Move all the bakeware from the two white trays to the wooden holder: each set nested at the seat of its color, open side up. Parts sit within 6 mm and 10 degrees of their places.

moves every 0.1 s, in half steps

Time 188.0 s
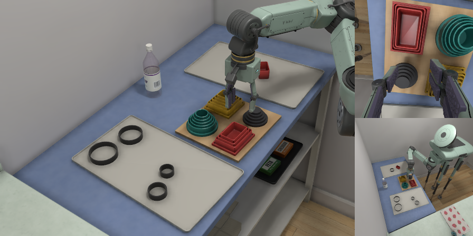C538 R536693511500600500415500552055e613650554

R539494600500478500500e593482479
R538498598502478499500e576498482
R540500602502478499500e568500480
R538502598500480500500e560498480
R538502598502480499500e551502483
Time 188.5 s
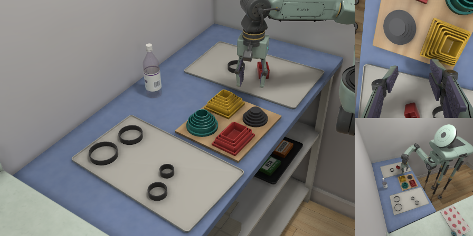C538 R547692541500600499406500533055e634649549

R538506598502478499500e544494480
R539508600502478499500e536496483
R539508600503478501500e527512491
R537508597501478502500e521520497
R535508593500480500500e514494492
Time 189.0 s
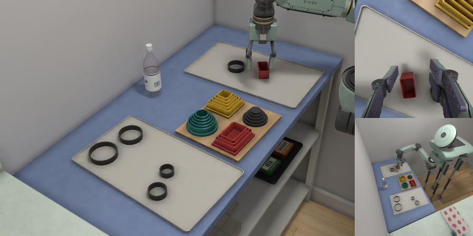C538 R558694568499600499401500513055e643651546

R533508585502482499500e508488493
R526506566503486498500e503498498
R518504545502490499500e503506501
R508502525502494499500e498502501
hold
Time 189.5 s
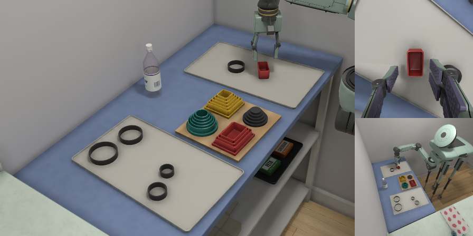C538 R564695582500600500400500503055e644650545

hold
hold
hold
R497512499501500502492
R496526500
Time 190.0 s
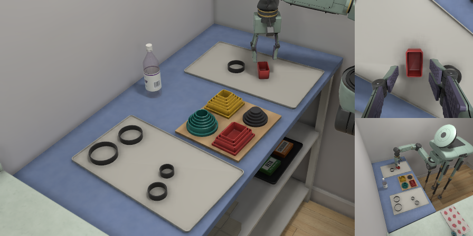C538 R563697582500600500400500503052e644650545

R497536499
R498536501500498500500
R498528501
R500520500
hold
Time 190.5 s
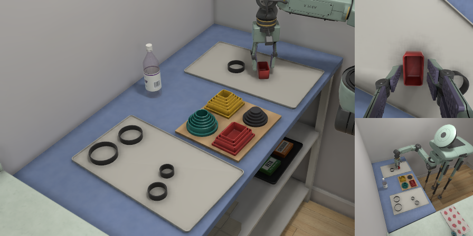C538 R563704582500600500400500502047e645654546

R500502500
hold
hold
R500500500500500500481
hold
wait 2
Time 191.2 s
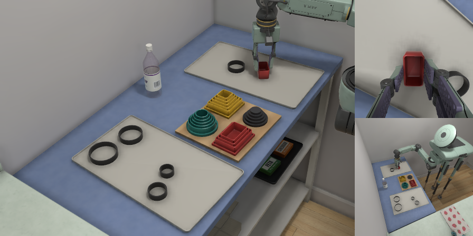C538 R563704582500600500400500502036e645655546

hold
hold
hold
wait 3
R500490500
R500470500
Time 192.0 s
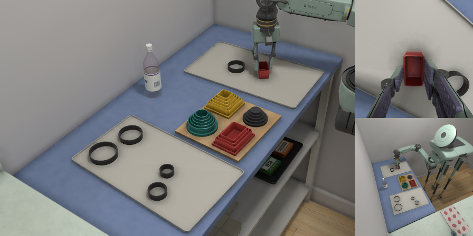C538 R563704582500600500400500502035e645654546

R492450484500504500500
R481438453500510500500
R471446424500516500500
R466464408498520501500
R462476402498522501500
